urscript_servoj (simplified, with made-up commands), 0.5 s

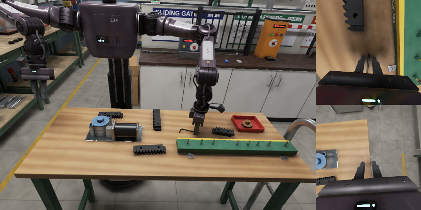R joints 125 64 -126 130 -67 -11 -28, 452 -249 168, 38 0 -93, 0 -100 0, 22. L joints 85 67 -107 81 -68 2 -4, 471 453 12, 0 0 -100, 95 -32 0, 22. Torso joints 780. Base. Camera 1147 228 587, -84 4 -54, 2 100 5
right: servoj([2.1766, 1.1168, -2.1995, 2.2633, -1.1727, -0.1958, -0.4964])
right: rq_move(204)
left: servoj([1.4814, 1.1708, -1.8658, 1.4067, -1.1881, 0.0269, -0.0758])
left: rq_move(205)
set_torso([0.780])
set_base([0.000, 0.000, 0.0000])

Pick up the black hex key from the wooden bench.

right: servoj([2.1755, 1.1130, -2.1985, 2.2608, -1.1723, -0.1942, -0.4954])
left: servoj([1.4759, 1.1624, -1.8656, 1.3961, -1.1862, 0.0279, -0.0687])
left: rq_move(255)
